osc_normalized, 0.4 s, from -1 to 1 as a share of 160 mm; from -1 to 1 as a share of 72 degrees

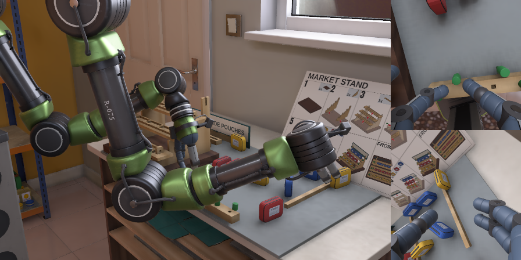R 477 -516 1009, 73 1 -68, -48 -70 -53, 45, tips 0 -32 146, 12 30 147, -12 30 147. L 401 -168 934, 13 3 -99, -44 -89 -9, 46, tips 0 17 146, 12 -77 143, -12 -16 147. Base. Camera -421 -873 1419, 73 60 -33, 63 -78 -3

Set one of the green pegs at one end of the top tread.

[0.000, 0.000, 0.000, 0.000, 0.000, 0.000, 0.29, 0.000, 0.000, 0.000, 0.000, 0.000, 0.000, 0.000, 0.000, 0.000, 0.000, 0.000, 0.000, 0.000, 0.000, 0.000, 0.13, 0.000, 0.000, 0.000, 0.000, -0.065, -0.032, 0.000, 0.000, 0.000, 0.000, 0.000, 0.000]
